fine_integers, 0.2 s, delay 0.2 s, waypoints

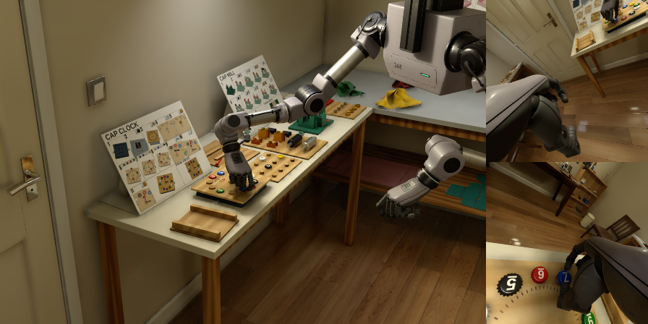R 574 -259 47, 0 0 -100, 7 100 0, 13, tips 15 26 109, 22 64 110, 5 45 63, -12 43 55, -28 40 51. L 420 330 174, 0 0 -100, -87 50 0, 28, tips 16 -17 109, 24 -76 110, 5 -43 74, -11 -40 65, -27 -38 59. Base. Camera 1546 1363 1037, -47 -78 -42, -86 51 0
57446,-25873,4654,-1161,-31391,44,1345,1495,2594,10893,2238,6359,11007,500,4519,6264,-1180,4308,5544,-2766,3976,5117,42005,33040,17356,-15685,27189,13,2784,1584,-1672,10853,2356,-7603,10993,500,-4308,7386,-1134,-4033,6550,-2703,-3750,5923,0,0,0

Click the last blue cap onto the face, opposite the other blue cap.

57425,-25869,4609,-1178,-31393,49,0,1593,3099,10699,2139,5862,10776,500,4469,6413,-1169,4222,5610,-2766,3976,5217,41982,33023,17343,-15685,27194,11,2758,1592,-1753,10843,2408,-7601,10990,500,-4309,7395,-1151,-4031,6559,-2732,-3766,5912,25,1,-2
